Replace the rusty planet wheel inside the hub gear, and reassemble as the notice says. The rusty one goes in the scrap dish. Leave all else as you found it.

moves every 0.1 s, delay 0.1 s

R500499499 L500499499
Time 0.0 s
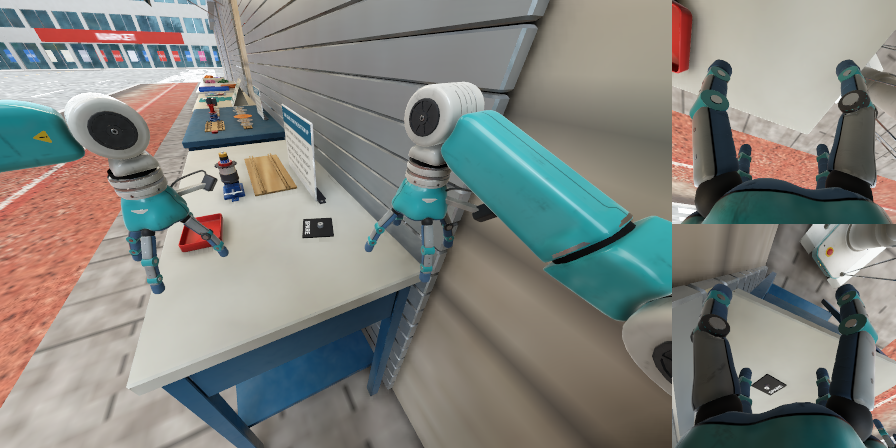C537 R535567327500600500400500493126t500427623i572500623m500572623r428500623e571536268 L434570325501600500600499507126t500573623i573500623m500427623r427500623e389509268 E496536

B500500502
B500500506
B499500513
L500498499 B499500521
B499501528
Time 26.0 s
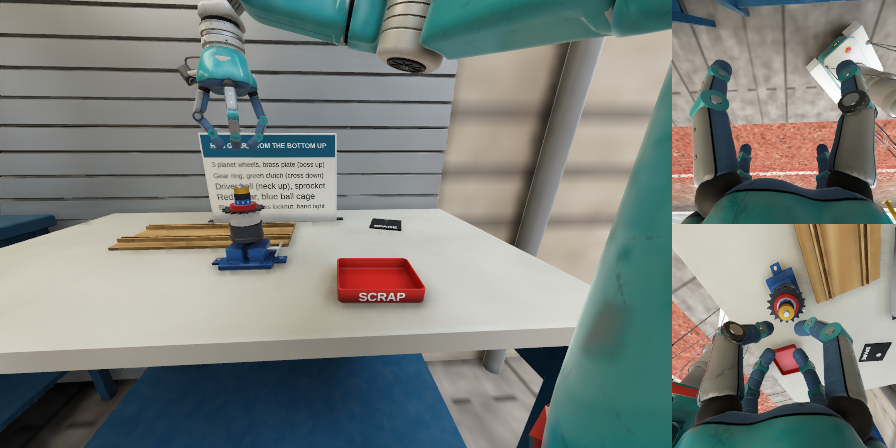C518 R460497353500600500592500540035t500476623i524500623m500524623r476500623e530459345 L388521253500600500571500571126t500573623i573500623m500427623r427500623e382490184 E454518

R499508500500503500500 B500500500
R499518502500505500500
R499529503500507500500
R499532501501508500500
R500527499
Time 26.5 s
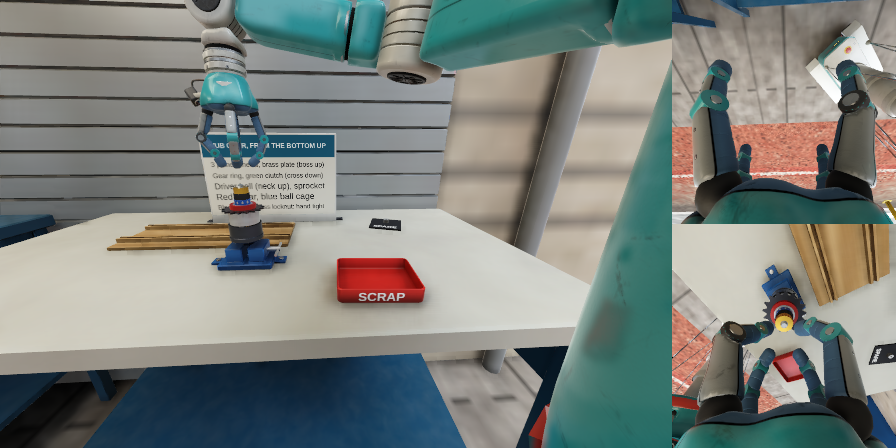C518 R459506353500600500595500533035t500476623i524500623m500524623r476500623e531463345 L388521253500600500571499571126t500573623i573500623m500427623r427500623e382490185 E454518

R500519499500502500500
R500513499
R501509499
R501504499
hold
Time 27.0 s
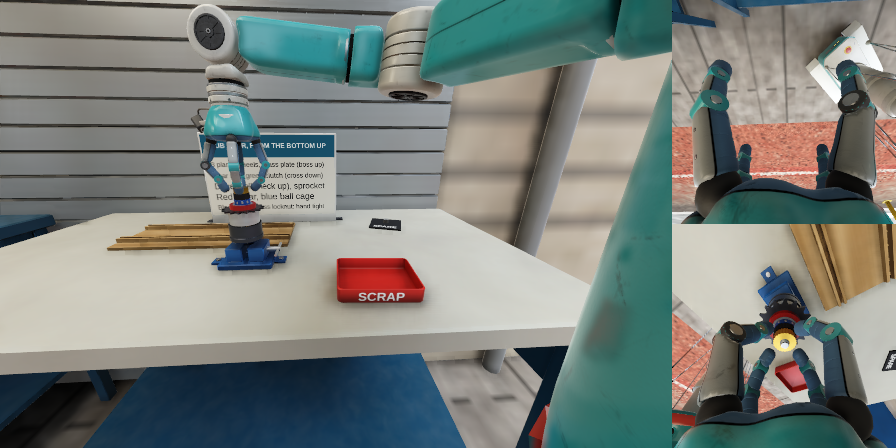C518 R459515353500600500596500530035t500476623i524500623m500524623r476500623e531469346 L388521253500600500571500571126t500573623i573500623m500427623r427500623e382490185 E454518

hold
hold
hold
Rt500504500i496500500m500496500r504500500
R500499500t500505500i495500500m500490500r505500500
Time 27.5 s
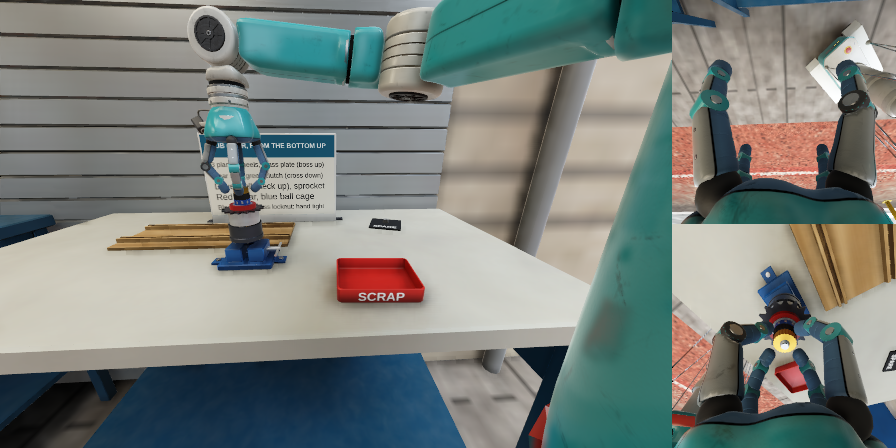C518 R459515353500600500596500530035t500476623i524500623m500524623r476500623e531469346 L388521253500600500571500571126t500573623i573500623m500427623r427500623e382490185 E454518

Rt500505500i495500500m500495500r505500500
R500499500501499500500t500505500i495500500m500495500r505500500
R500498499501498500500t500505500i495500500m500500499r505500500
R500498499500496500500t500503499i496500498m500495498r504500498
R501499499500488500500t500511494i484500491m500481490r517500491
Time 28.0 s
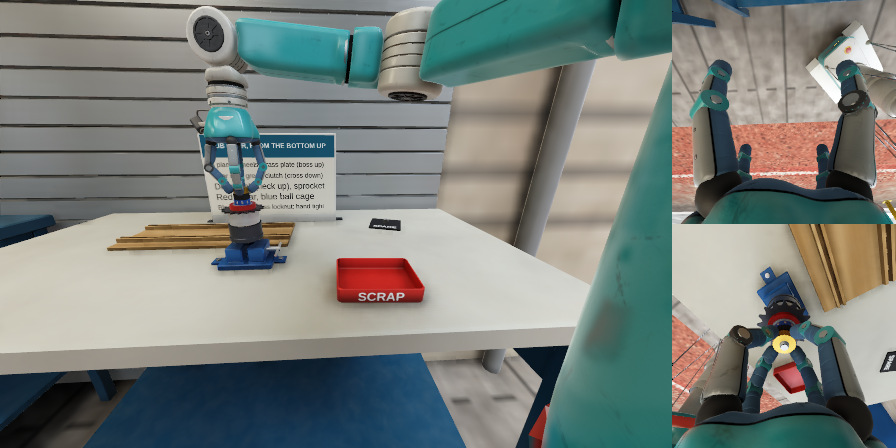C518 R459515354500600501595500531023t500483624i518500624m500519623r482500624e531469346 L388521253500600500571500571126t500573623i573500623m500427623r427500623e382490185 E454518

R501499499500478500500t500517489i474500483m500471482r526500483
R501498499500468500500t500519488i472500481m500470480r528500481
R500497499500465500500t500521486i469500478m500467477r531500478e500499501
R500497499500476500500t500524483i467500474m500464473r534500474
Rt500526481i465500471m500462469r536500470
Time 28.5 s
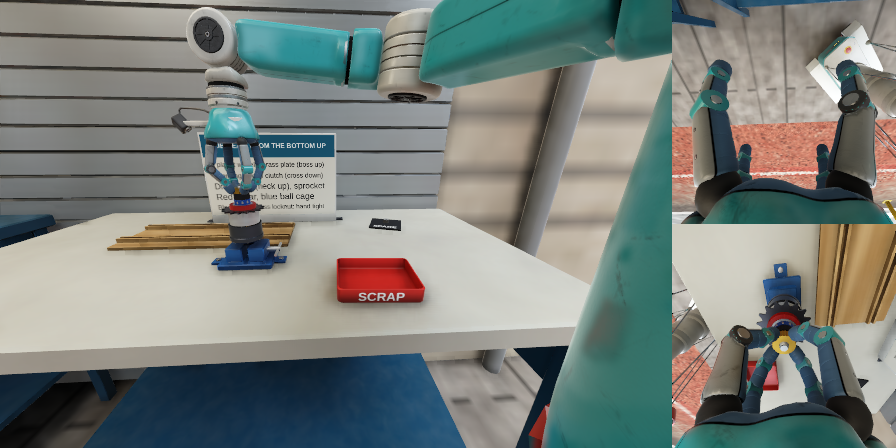C518 R459516353500600500571499571019t500485622i516500622m500517622r483500622e531469346 L388521253500600500571500571126t500573623i573500623m500427623r427500623e382490185 E454518

R501497500500498501500
Rt500525482
hold
Rt500520487i472500480m500469479r529500480
Rt500507497i489500495m500488495r511500495
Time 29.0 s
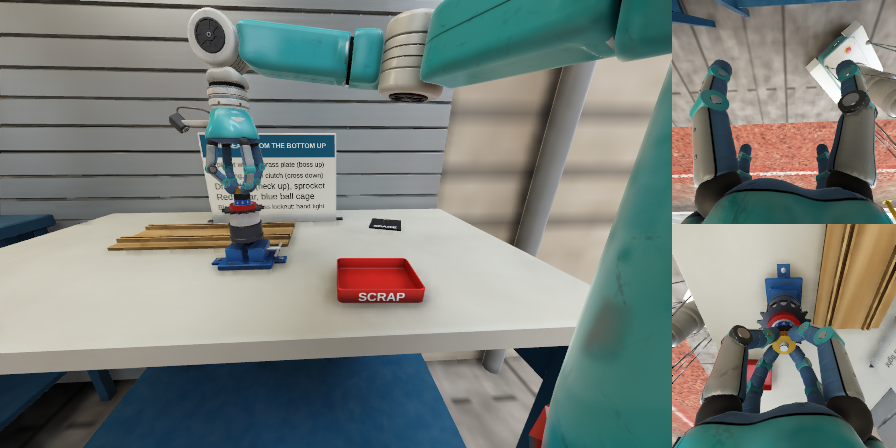C518 R459516354500600500568500573018t500485622i516500622m500517622r484500622e531469346 L388521253500600500571500571126t500573623i573500623m500427623r427500623e382490185 E454518

R501497500500501500500t500499500i501500500m500501500r499500500
R501497500500503500500t500498500i502500500m500502500r498500500
R501498499500506500500t500497500i503500500m500503500r498500500
R501501499500517500500t500497499i503500499m500503499r497500499
R502504499500530500500t500495500i505500500m500505500r496500500
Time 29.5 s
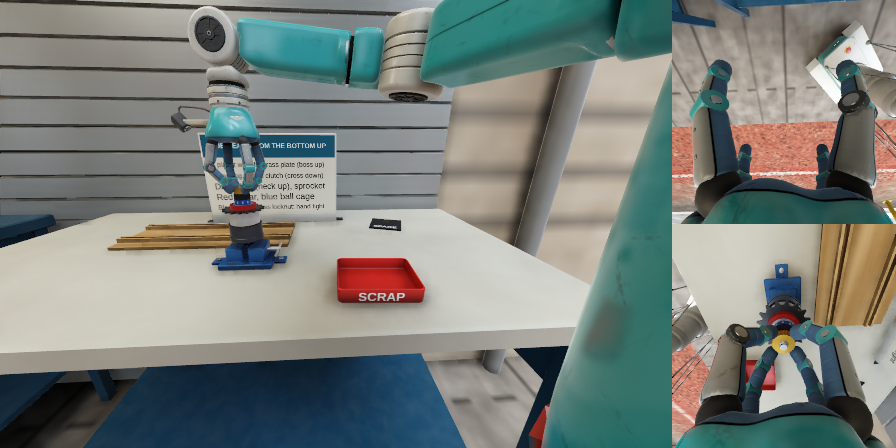C518 R459515354500600500574500568025t500481622i519500622m500520623r480500623e531469346 L388521253500600500571500571126t500573623i573500623m500427623r427500623e382490185 E454518

R502505499500536500500i505500501
R502505500500535500500t500497501r497500501e501499501
R501502500500522500500t500498501
hold
R501499499500501500500i501500500
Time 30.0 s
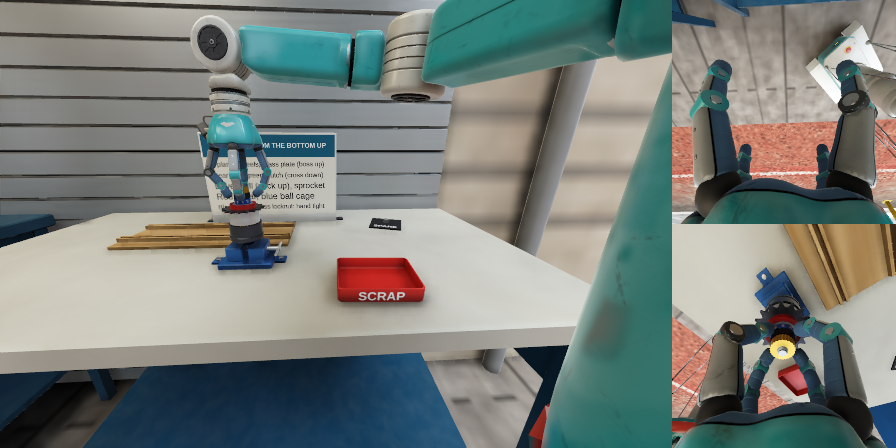C518 R459518354500600500597500523034t500476623i523500623m500524623r476500623e532469347 L388521253500600500571499571126t500573623i573500623m500427623r427500623e382490185 E454518

R501499499r499500500
Rt500504500i496500500m500497500r504500500
Rt500505500m500496500r505500500
Rt500505500m500496500
R500499499500499500500t500504500i495500500m500496500r505500500
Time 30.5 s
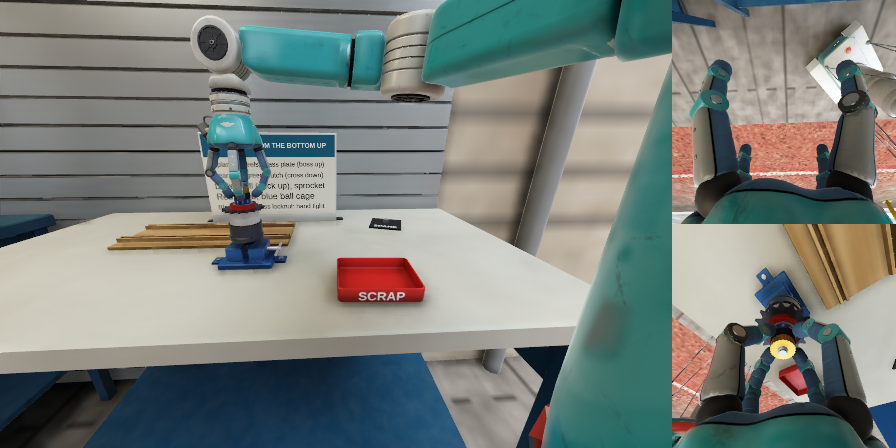C518 R459518354500600500597500523029t500479623i521500623m500522623r479500623e532469347 L388521253500600500571499571126t500573623i573500623m500427623r427500623e382490185 E454518

Rt500501500i499500500m500499500r501500500
R501499499500498500500t500506497i492500497m500492497r509500496
R501499499500494500500t500511494i486500492m500486493r515500492
R501499499500483500500t500513493i483500490m500483491r518500490
R501498499500471500500t500511494i484500491m500485492r516500491
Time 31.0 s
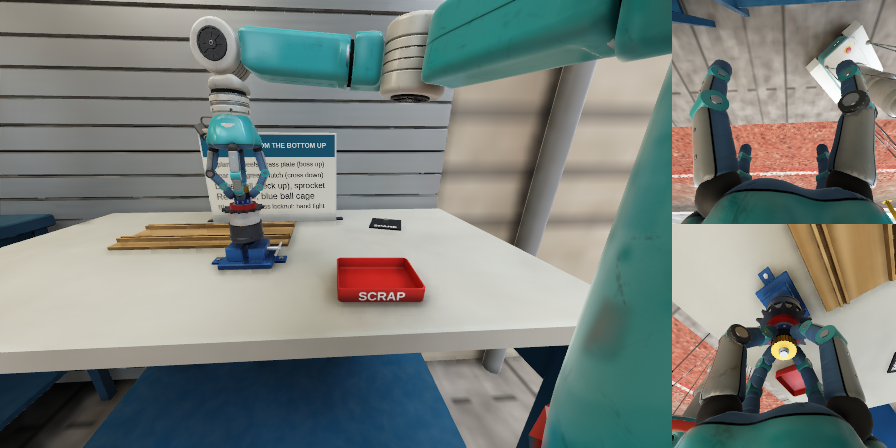C518 R459518354500600500595500530022t500482622i518500622m500518622r482500622e532470347 L388521253500600500571500571126t500573623i573500623m500427623r427500623e382490185 E454518

R501498499500459500500t500512494i483500492m500485492r517500491
R501498499500450500500t500511495i485500493m500486493r516500492
R501497499500446500500
R501497499500445500500e501497500
R501498499500445501500
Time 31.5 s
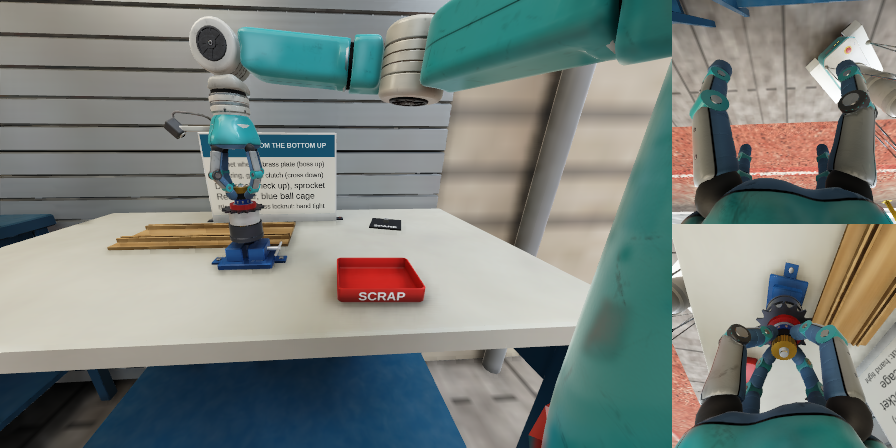C518 R459518354500600500542500591022t500482622i518500622m500518622r483500622e531471346 L388521253500600500571500571126t500573623i573500623m500427623r427500623e382490185 E454518

R501498499500445501500
R501498499500445500500
R501498499500445500500
R501497499500445500500
R501497499500445500500e500497500
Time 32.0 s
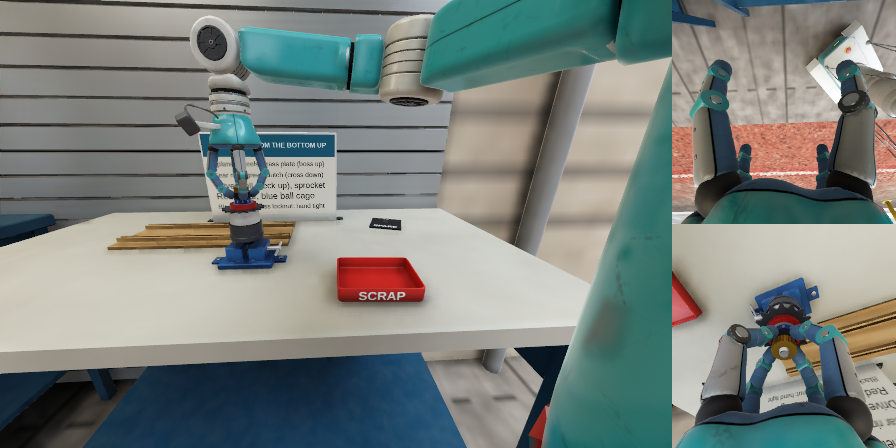C518 R459518354500600500445500583022t500482622i518500622m500518622r483500622e531471347 L388521253500600500571499571126t500573623i573500623m500427623r427500623e382490185 E454518

R501498499500446500500t500511494i483500491m500485492
R501497499500445501500t500511495i484500492m500486493
R501497499500445501500t500511494i483500491m500485492
R501498499501445500500t500511495i484500492m500486493
R501498499501445500500e500497500
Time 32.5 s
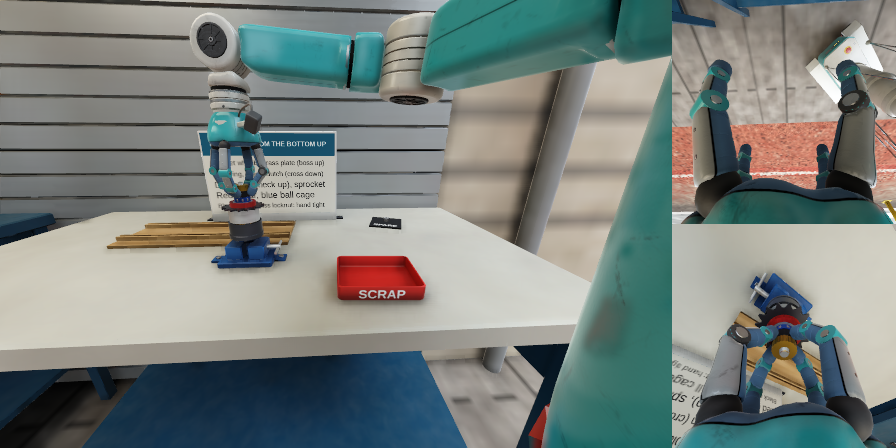C518 R459517354500600500400500498022t500483622i518500622m500518622r483500622e531470347 L388520253500600500571499571126t500573623i573500623m500427623r427500623e382490185 E454518

R501497499500445500500
R501497499500444500500
R501498499500444500500
R501498499500445501500
R501497499500445501500e501498500
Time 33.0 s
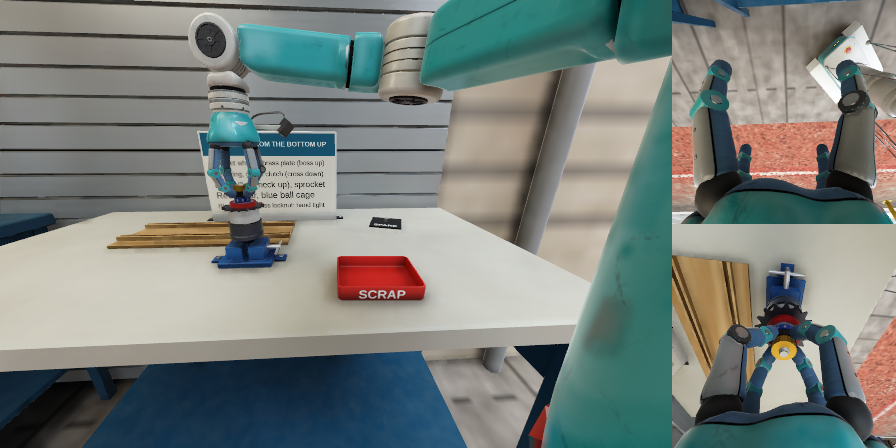C518 R459517354500600500449500414022t500482622i518500622m500518622r482500622e531470347 L388520253500600500571499571126t500573623i573500623m500427623r427500623e382490185 E454518

R501497499500445500500
R501498499500445500500t500512494i483500491m500485492r517500491
R501498499500445500500t500511495i485500492m500486493r516500492
R501497499500445500500t500512494i484500491m500485492r517500491
R501497499500445501500t500511495i485500492m500486493r516500492
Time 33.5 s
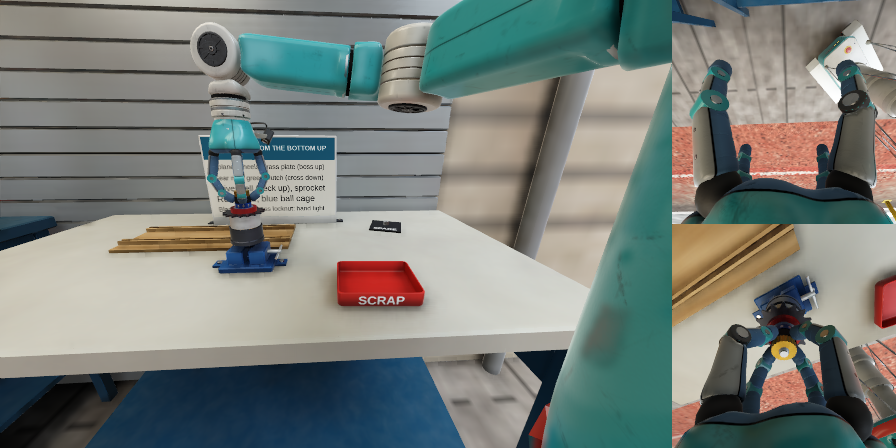C518 R459520354500600500546500411022t500482622i518500622m500518622r482500622e531473346 L388523253500600500571500571126t500573623i573500623m500427623r427500623e383491184 E454518

R501498499500445501500
R501497499500445500500e501498500
R501497499501451500500
R501497499500471500500
Re500503500
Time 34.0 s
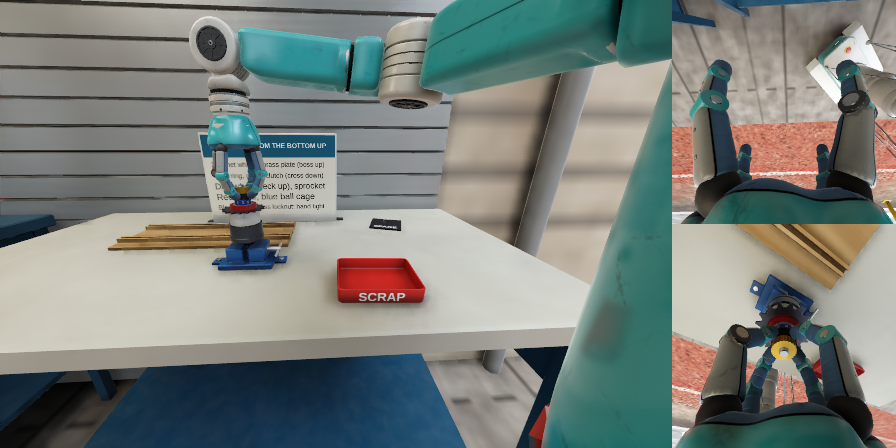C518 R459518354500600500599500484022t500482623i518500622m500518622r482500622e531472346 L388521253500600500571499571126t500573623i573500623m500427623r427500623e383490185 E454518

Rt500512494i483500491m500485492r517500491
Rt500514493i481500490m500482491r519500490
Rt500511494i484500492m500486493r516500492
Rt500504498i495500498m500495498r506500498
R501498499500501500500t500499500i501500500m500501500r499500500
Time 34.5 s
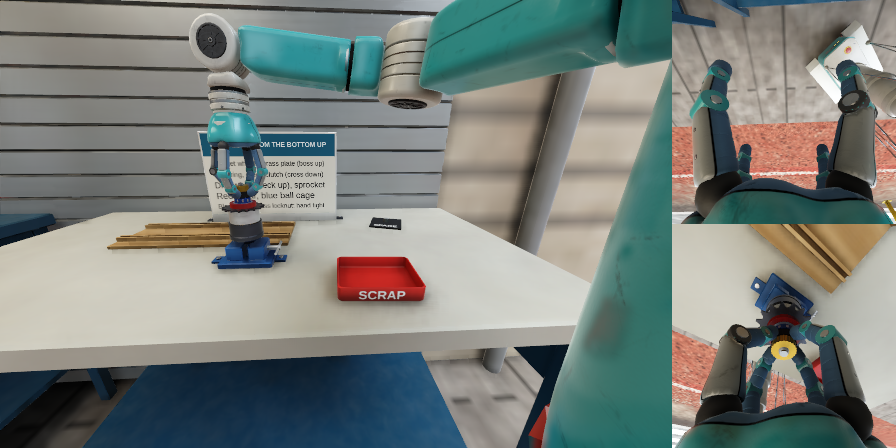C518 R459517353500600500599500487022t500482623i518500622m500518622r482500622e531472347 L388520253500600500571499571126t500573623i573500623m500427623r427500623e382490185 E454518

R501498499500502500500t500498500i502500500m500502500r498500500
R501498499500507500500t500497500i503500500m500503500r497500500
R501498499500525500500t500497500i503500500m500503500r497500500
R501499499500543500500
R501499499500552500500t500498500r498500500
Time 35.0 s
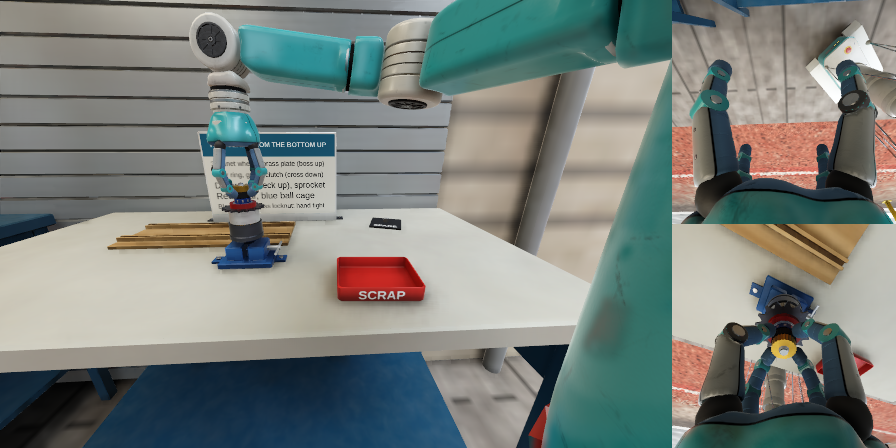C518 R459517353500600500593500462029t500478623i522500622m500521622r479500623e531472347 L388520253500600500571500571126t500573623i573500623m500427623r427500623e382490185 E454518

R500499499500554500500t500498500i502500500m500502500r498500500
R500498499500554500500r498500500
R501498499500554499500i502500501m500502501
R501498500500555499500e500499499
R500499500500554500500
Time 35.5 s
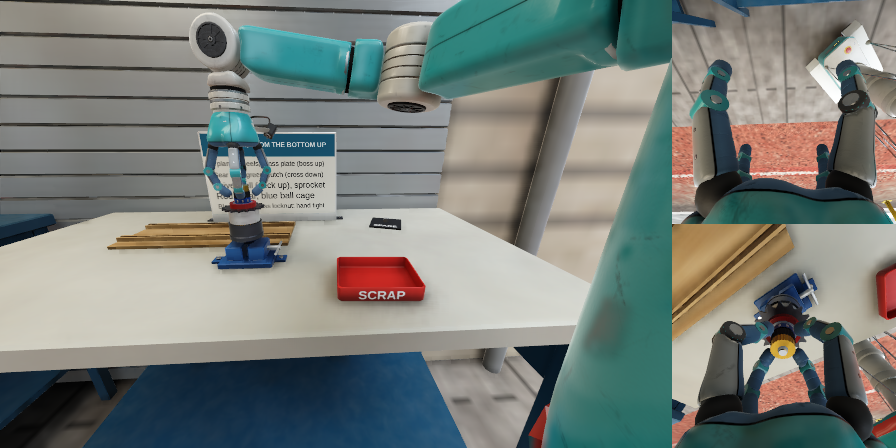C518 R459517353500600500519500402034t500476623i524500623m500524623r476500623e531473347 L388521253500600500571499571126t500573623i573500623m500427623r427500623e382490185 E454518

R500499499501554500500
R501501499500554500500e501499501
R501498500500554500500
R501497500500555500500
R500496499500555500500
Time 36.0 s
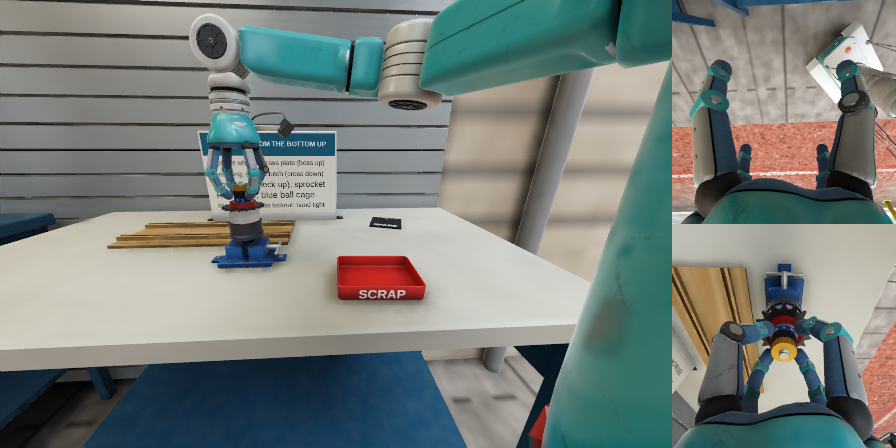C518 R459517354500600500427500431035t500476623i525500623m500524623r476500623e531472347 L388520253501600500571499571126t500573623i573500623m500427623r427500623e382490185 E454518

R501499498500555500500
R501499499500554500500
R501499500500554500500
R501498500500555500500
R501498499500554500500e500497500
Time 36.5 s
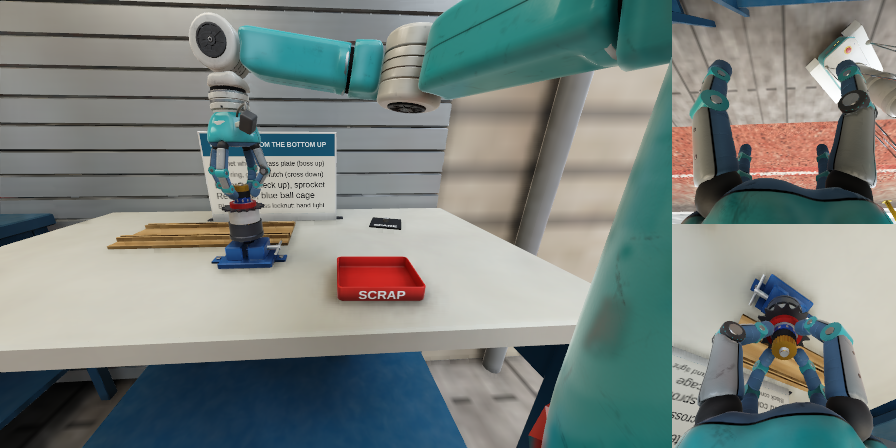C518 R459517354500600500403500525035t500476623i525500623m500524623r476500623e531473347 L388520253500600500571500571126t500573623i573500623m500427623r427500623e382490185 E454518

R500499499500554500500
R500498499500554500500
R501499499500554500500
R501498500500554500500
R501499500500555500500
